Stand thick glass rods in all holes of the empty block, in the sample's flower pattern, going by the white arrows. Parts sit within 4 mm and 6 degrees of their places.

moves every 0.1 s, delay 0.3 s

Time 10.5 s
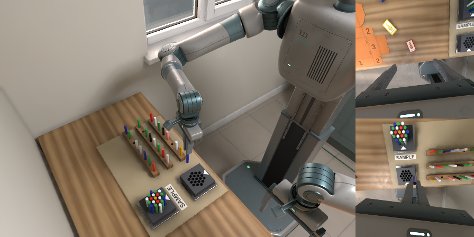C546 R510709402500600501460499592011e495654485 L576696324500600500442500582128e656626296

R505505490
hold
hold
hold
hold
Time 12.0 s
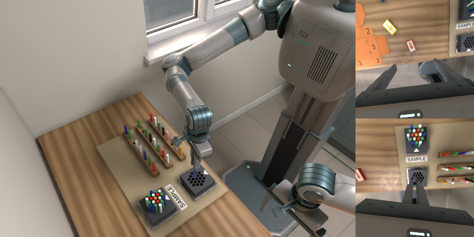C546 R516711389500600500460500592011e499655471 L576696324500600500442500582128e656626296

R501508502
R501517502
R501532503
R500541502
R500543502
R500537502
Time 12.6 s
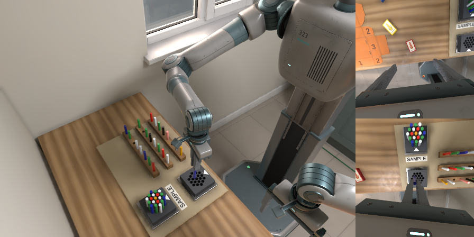C546 R516714389500600500460500592011e499656472 L576696324500600500442500582128e656626296

R500528502
R501521502e504507501
R501517502
R500513502
R500508502
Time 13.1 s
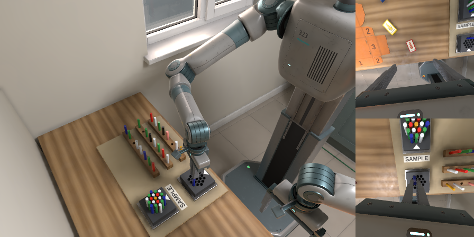C546 R516729389500600500460500592011e503664473 L576696324500600500442500582128e656626296

hold
hold
hold
R500500502500500500515
hold
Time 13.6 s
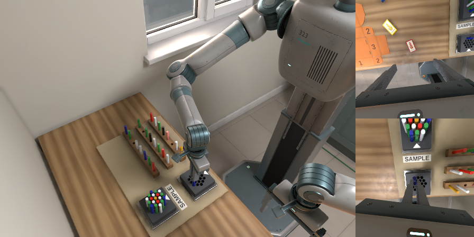C546 R516734389500600500460500592011e504665474 L576696324500600500442500582128e656626296

hold
hold
R501497501
R499491502
R495484504
R479483513
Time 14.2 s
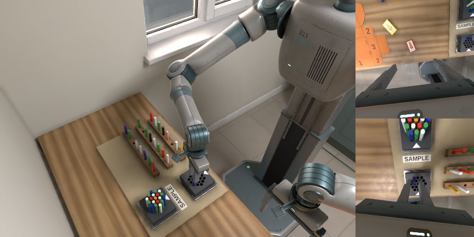C546 R516734389500600500460500592026e504666474 L576696324500600500442500582128e656626296

R463487523
R448493531
R441497536
R438498537e487484532
R438498537e488483530
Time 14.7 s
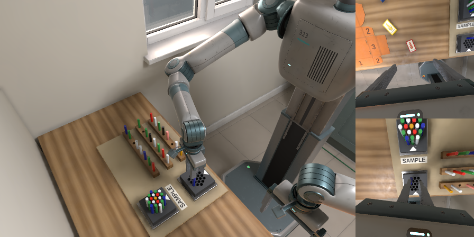C546 R511730392500600500460500592026e501663477 L576696324500600500442500582128e656626296

R438498536
R440500535
R446504533
R454509528
R467516520
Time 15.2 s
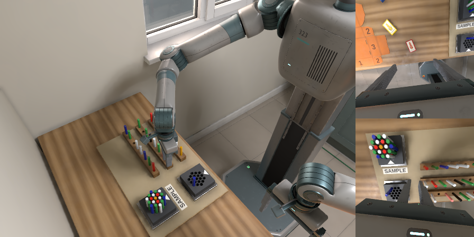C546 R486729406501600500460500592026e496657491 L576696324500600500442500582128e656626296

R481521512
R492521506
R498516503
R500508501
R501503501
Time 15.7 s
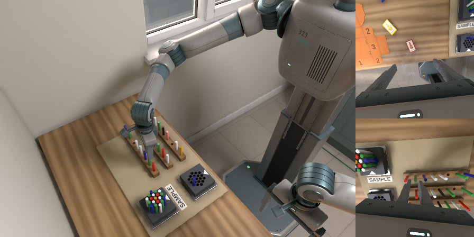C546 R467734417501600500460501592026e495655497 L576696324500600500442500582128e656626296

hold
hold
hold
hold
hold
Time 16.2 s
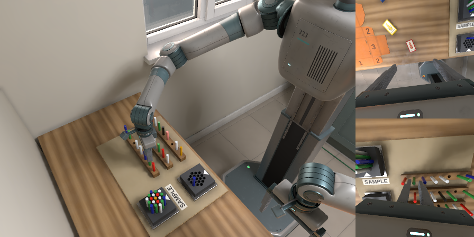C546 R467738417500600500460500592026e496657497 L576696324500600500442500582128e656626296

R502499500
hold
hold
hold
R501499501500500500474
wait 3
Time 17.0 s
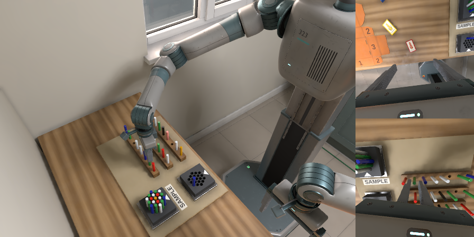C546 R467738417500600500460500592026e496657496 L576696324500600500442500582128e656626296

R500498500
R501492500
R501482501
R501467501
R501453501e490478503
R505442498e488473500
R512439495
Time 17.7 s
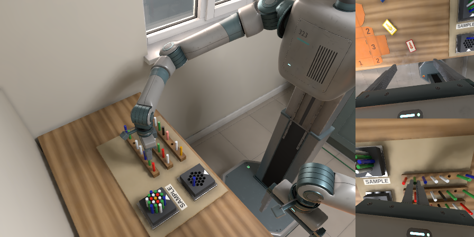C546 R467736417500600500460500592011e496657497 L576696324500600500442500582128e656626296

R527447487
R541459480
R552476474
R558487471
R561495470
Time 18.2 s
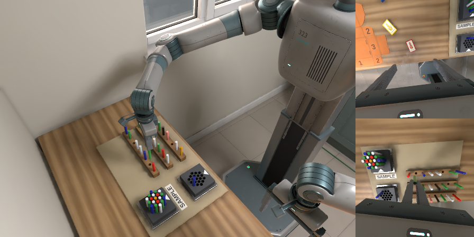C546 R470715415500600500460500592011e492647498 L576696324500600500442500582128e656626296

R561498470
R559499471e508509465
R555500473
R548500477
R539502481
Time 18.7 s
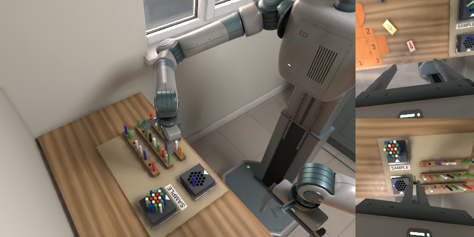C546 R493709403500600500460500592011e493650488 L576696324500600500442500582128e656626296

R527504487
R517506493
R508504498
hold
hold
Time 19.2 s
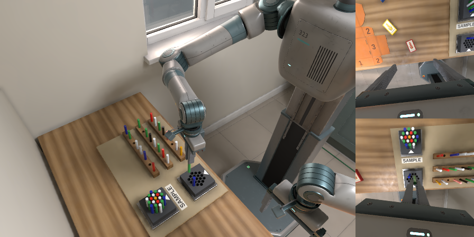C546 R512710393500600500460500592011e497653476 L576696324500600500442500582128e656626296

hold
hold
hold
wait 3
R500500502
hold
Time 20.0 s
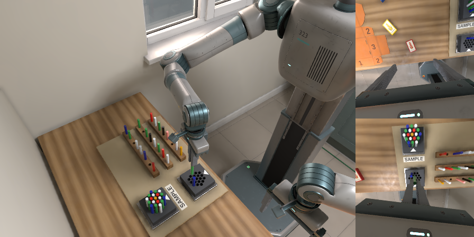C546 R514711392500600500460500592011e497654475 L576696324500600500442500582128e656626296

hold
R500507502
R500516502
R501530502
R501538501
R500538501
R500533501
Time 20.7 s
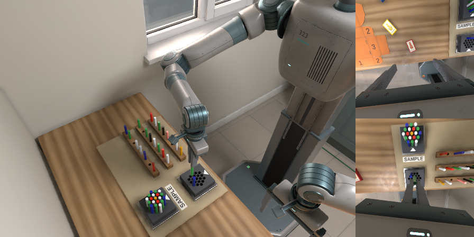C546 R514714392500600500460500592011e498655476 L576696324500600500442500582128e656626296

R500525502
R501520502
R500515502
R501513501
R500508501
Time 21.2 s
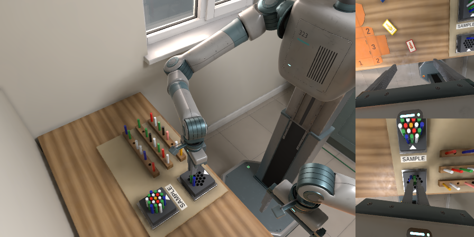C546 R514728392500600500460500592011e501662477 L576696324500600500442500582128e656626296

hold
hold
hold
R500499502500500500515
hold
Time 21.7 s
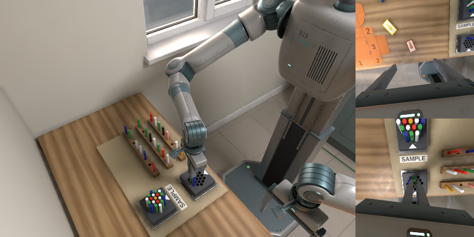C546 R514733392500600500460500592011e502664477 L576696324500600500442500582128e656626296

hold
hold
R500498502
R498494504e497494500
R495489508
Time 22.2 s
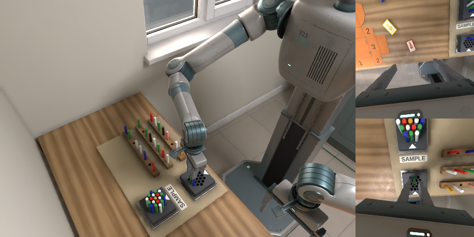C546 R514733392500600500460500592026e502664477 L576696324500600500442500582128e656626296

R485488518
R475490529
R464494539
R459497545
R457499547
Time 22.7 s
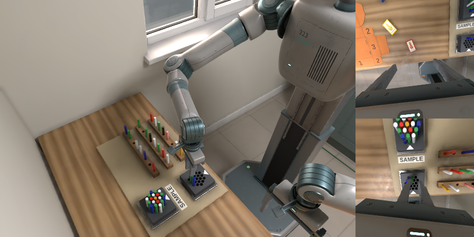C546 R511730395500600500460500592026e501662479 L576696324500600500442500582128e656626296

R460501545e492489541
R465506539e494491534
R471512531
R481518521
R490521512
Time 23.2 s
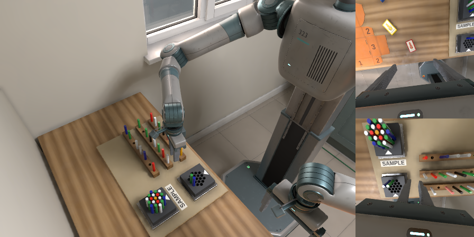C546 R494729413500600500460500592026e497659497 L576696324500600500442500582128e656626296

R497518505
R500513502
R501507501
R501503501
hold
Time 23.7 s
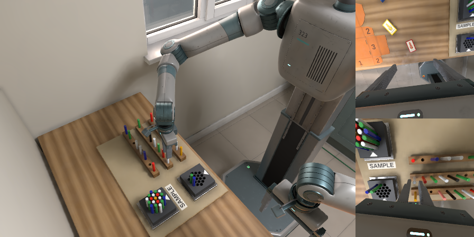C546 R488737420501600500460500592026e497659504 L576696324500600500442500582128e656626296

hold
hold
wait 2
R501499500
hold
hold
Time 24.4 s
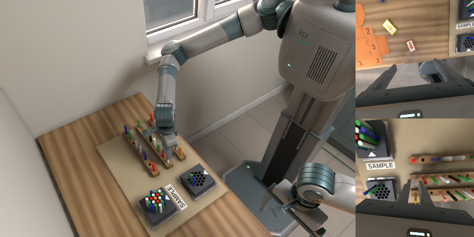C546 R488738420500600500460500592026e497660504 L576696324500600500442500582128e656626296

hold
R501499501500500500474
hold
hold
hold
R501497501
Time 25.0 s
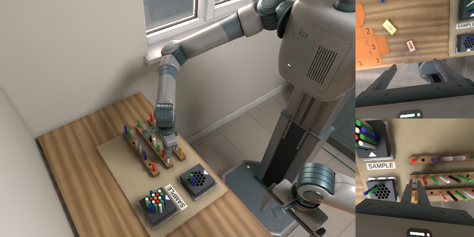C546 R488738419500600500460500592011e497660504 L576696324500600500442500582128e656626296

R501491501
R500481501
R500464501
R501450500
R506439495
R513438489500500500500e489474486
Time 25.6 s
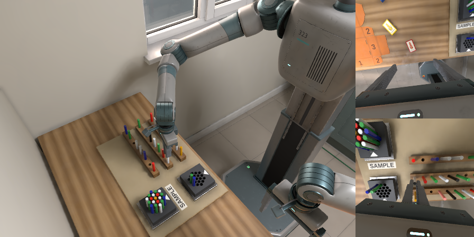C546 R488735419500600500460500592011e497659504 L576696324500600500442500582128e656626296

R525448476
R536463465
R544479457
R545490456
R541498460
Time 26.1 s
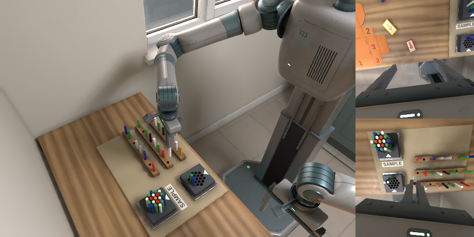C546 R492712415500600500460500592011e493650502 L576695324500600500442500582128e656626296

R534501468
R524504478
R515505488
R507505495
hold
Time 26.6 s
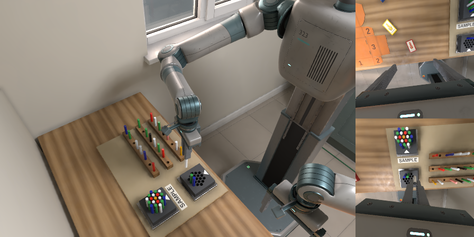C546 R509709398500600500460500592011e495652483 L576696324500600500442500582128e656626296

hold
hold
R501499501
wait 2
R501507501
R500516501
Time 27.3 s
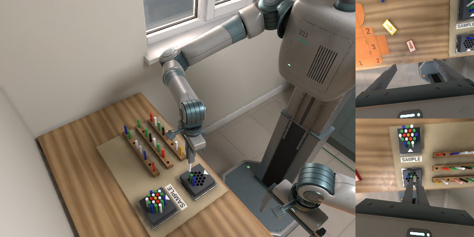C546 R511711395500600500460500592011e496653479 L576696324500600500442500582128e656626296

R500530501e505512500
R500538501e507515501
R500538501
R501533502
R500525501
R501520502
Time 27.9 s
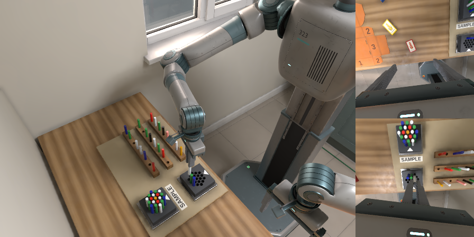C546 R511719395500600500460500592011e498657479 L576696324500600500442500582128e656626296

R501516501
R500513501
R500508501
hold
hold
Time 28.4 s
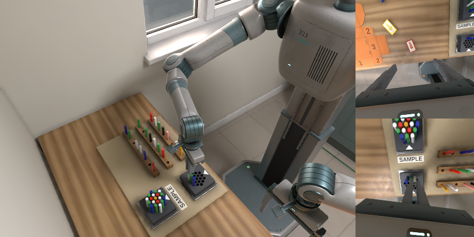C546 R512730395500600500460500592011e500662480 L576696324500600500442500582128e656626296

hold
R501499502500500500515
hold
hold
hold
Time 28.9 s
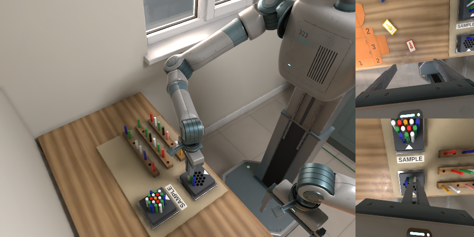C546 R511733395500600500460500592011e501663480 L576696324500600500442500582128e656626296

R499499502
R497494504
R493489509
R484487520
R474490533
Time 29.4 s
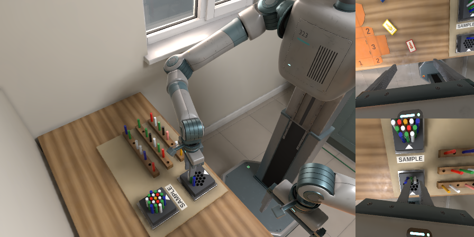C546 R512733395500600500460500592026e501663480 L576696324500600500442500582128e656626296

R464495544
R458497550e489487548
R456499552e490485549
R456499553
R457500552
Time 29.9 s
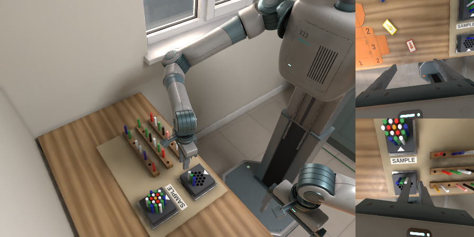C546 R504729404500600500460500592026e498660489 L576696324500600500442500582128e656626296

R458500550
R463505544
R469510537
R480517525
R489521515
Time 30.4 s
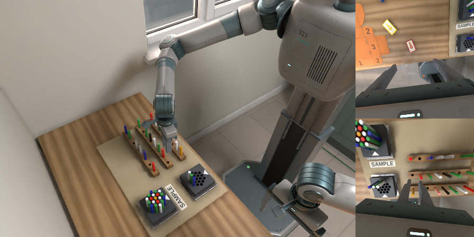C546 R486729425500600500460500592026e495654509 L576696324500600500442500582128e656626296

R496519506
R499515502
R500508500
hold
R501500501
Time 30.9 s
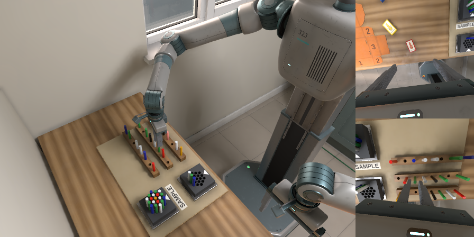C546 R477736435501600500460500592026e496655517 L576695324500600500442500582128e656626296

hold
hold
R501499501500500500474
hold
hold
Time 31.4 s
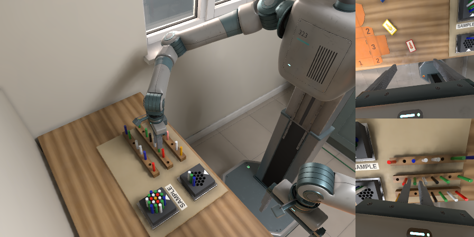C546 R477738435500600500460500592026e497656517 L576696324500600500442500582128e656626296

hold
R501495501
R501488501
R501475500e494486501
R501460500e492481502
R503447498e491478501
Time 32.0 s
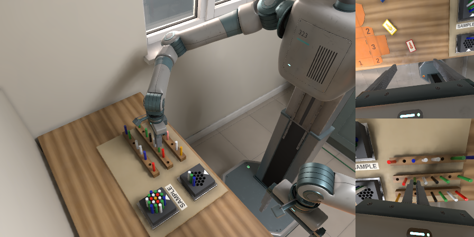C546 R477738435500600500460500592011e497656517 L576696324500600500442500582128e656626296

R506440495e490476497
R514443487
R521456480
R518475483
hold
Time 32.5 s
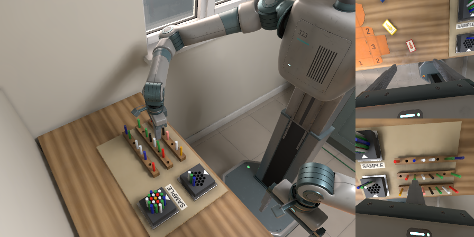C546 R477722434500600500460500592000e494649518 L576695324500600500442500582128e656626296

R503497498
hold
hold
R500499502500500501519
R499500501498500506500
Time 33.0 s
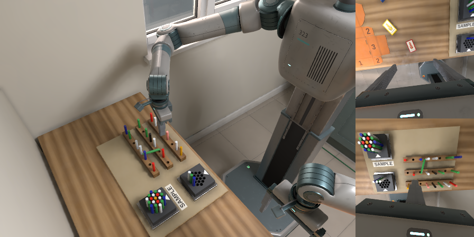C546 R483711429500600500460500592000e492645514 L576696324500600500442500582128e656626296

R498502501495501511500
R497504502493501517500
R496505504491501520500
R496506505491501522500
R496506504490501522500
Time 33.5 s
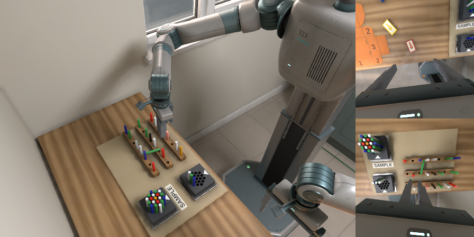C546 R482711429495600499460499592019e492645515 L576696324500600500442500582128e656626296

R496506504490501523500
R495505503490501523500
R496505504491501523500
R496504504491501522500
R497504505491501521500e512517512
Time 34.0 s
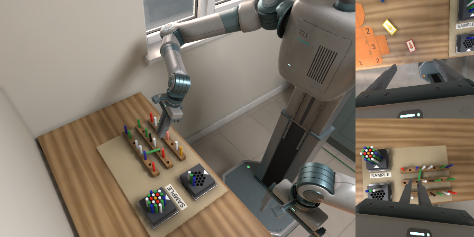C546 R480714430466593486462500592019e495649524 L576695324500600500442500582128e656626296

R498504505493499520500e511515510
R499504506502490517500
R500506506514480514500
R501507506527469514500
R502508506536461515500
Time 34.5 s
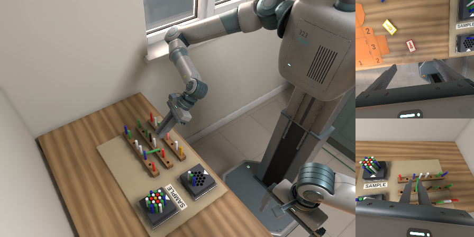C546 R478716432439576476463500593019e500656530 L576695324500600500442500582128e656626296

R502508506542456516500e486477491
R502508506544453517500e485474489
R502509506546452517500e484473487
R502509505546451517500e486474486
R501509505546451518500e487476484
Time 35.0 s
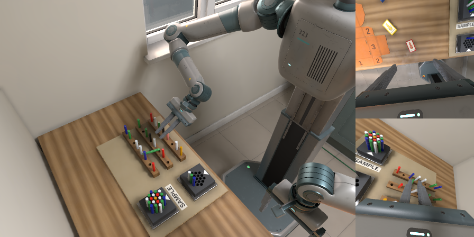C546 R478720434434570474433460562019e499653531 L576696324500600500442500582128e656626296

R501509505546451518500e487475482
R501510505546451518500e487475479
R501510505547451517500e487474476
R502514505547451517500e488476472
R502518505546451517500e490480470
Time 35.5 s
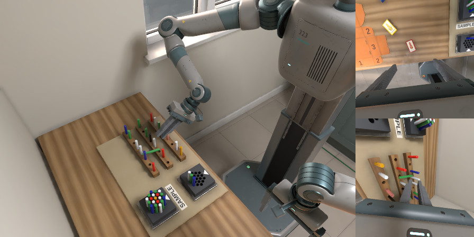C546 R479724436434570474435429472019e493642525 L576696324500600500442500582128e656626296

R502521505544453517500e495494479
R501522504540457516500e501510491
R501523502534464513500e505521500
R501523502527471510500e507524502
R501521501517482506500e506520500
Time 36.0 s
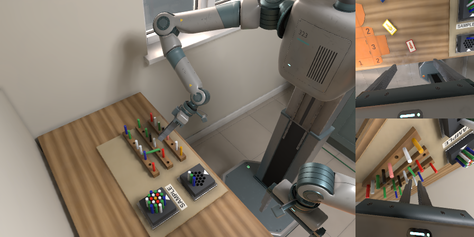C546 R479730437434571474496463407019e489633515 L576696324500600500442500582128e656626296

R501519501
R501515500503497501500
R501511500
hold
hold
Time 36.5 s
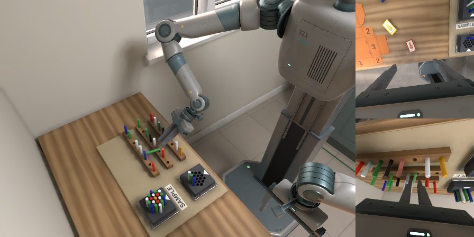C546 R479740438434571475535500406019e491641515 L576695324500600500442500582128e656626296

hold
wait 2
R497503500
R494507498
R491510497
R490511496
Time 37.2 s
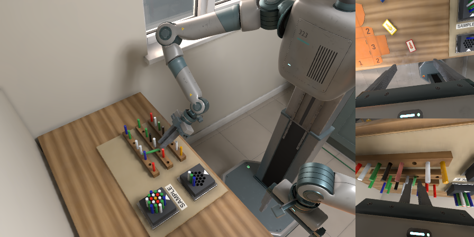C546 R479743438434571475536500407019e491643514 L576696324500600500442500582128e656626296

R490511497
R492509498
R494507498
R495505498
R497503499
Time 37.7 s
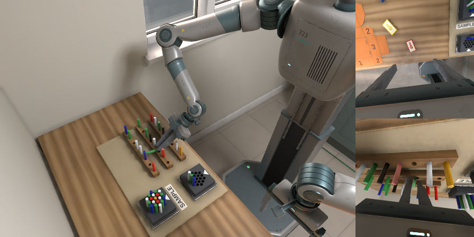C546 R475747436434571475536501407019e492645513 L576696324500600500442500582128e656626296

hold
hold
hold
R500499501499500500481
hold
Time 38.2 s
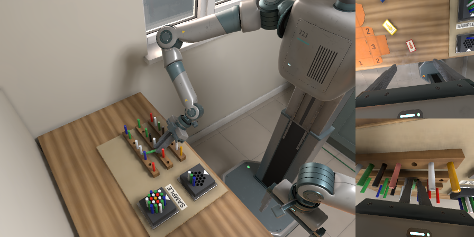C546 R473749435434571475536500407019e492646512 L576696324500600500442500582128e656626296

hold
hold
hold
R501499500
hold
hold
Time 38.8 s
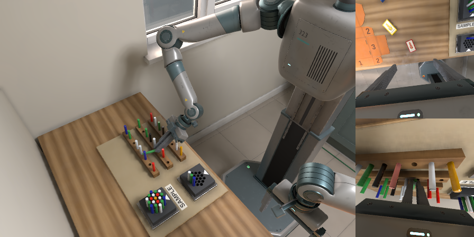C546 R473749436434571474536500407011e492646512 L576696324500600500442500582128e656626296

hold
R501494501
R501489500
R501479500
R501472499
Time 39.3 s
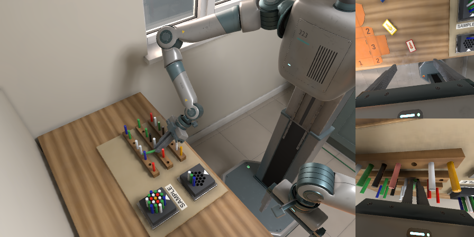C546 R473749435434571474536500407011e492646512 L576696324500600500442500582128e656626296

R502466499e494479503
R501463499
R502461499
R502461498500501500500
R503461497496505499500
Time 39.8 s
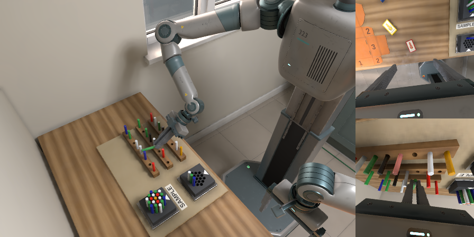C546 R473740435434571474536500407011e491641514 L576696324500600500442500582128e656626296

R507462494490511497500
R512465491482520493500
R516468487475527491500
R521474484469533488500e503515494
R524480480465537487500
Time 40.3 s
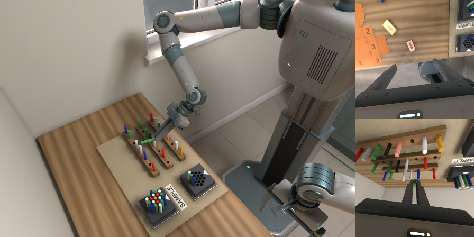C546 R475724433434571475529493405011e489633517 L576696324500600500442500582128e656626296

R528486478462540486500
R529490477461541486500
R531494477461541486500
R531497477462541486500
R531498477462541486500e518547476
